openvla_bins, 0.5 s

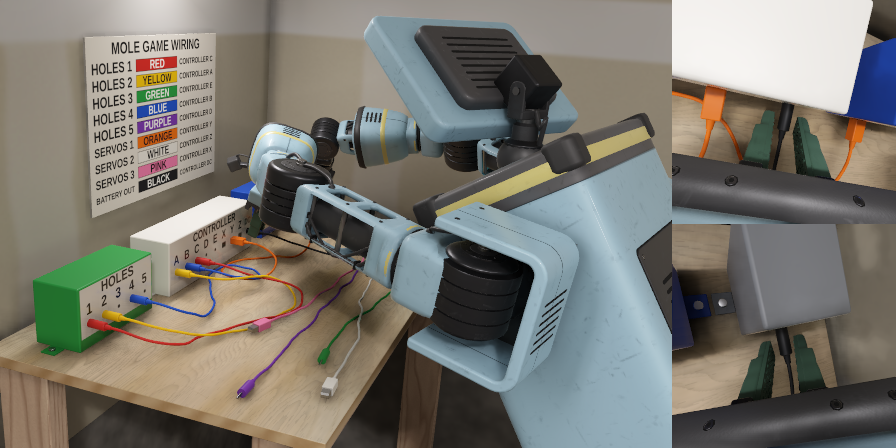R -73 -60 1721, -24 61 76, 32 -68 65, 22. L -164 7 1480, -32 74 59, 35 -49 80, 22. Base. Camera 506, 6 -95 -30

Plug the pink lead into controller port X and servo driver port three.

135 106 101 128 128 128 50 143 106 107 128 128 128 50 128 128 128
